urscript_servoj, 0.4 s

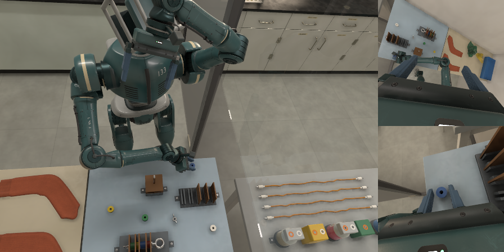R joints 68 9 -106 95 -127 35 21, 363 162 32, 11 64 -76, 98 -18 -1, 37. L joints 138 9 -64 73 -70 103 78, 342 -48 654, 43 -35 -83, -13 -93 33, 110. Torso joints 477. Base. Camera 805 -149 1153, -49 27 -83, 32 94 12
servoj([1.1880, 0.1512, -1.8455, 1.6504, -2.2226, 0.6139, 0.3663]) # right
rq_move(169) # right
servoj([2.4097, 0.1568, -1.1174, 1.2816, -1.2191, 1.7932, 1.3590]) # left
rq_move(0) # left
set_torso([0.477])
set_base([0.000, 0.000, 0.0000])

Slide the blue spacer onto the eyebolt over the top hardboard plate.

servoj([1.1539, 0.1293, -1.8549, 1.5992, -2.2368, 0.5903, 0.3515]) # right
set_base([0.000, 0.000, -0.0001])
